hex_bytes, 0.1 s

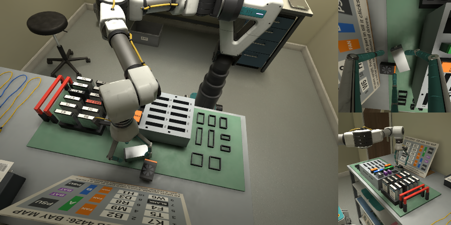R -83 629 235, 1 100 -7, 63 4 78, 83, tips 0 -42 199, 35 20 199, -53 31 200. Base. Camera 1538, 8 83 55, 100 -10 0

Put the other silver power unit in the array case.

8347E28017F18219C18C78008008008008008008427E4800800800800
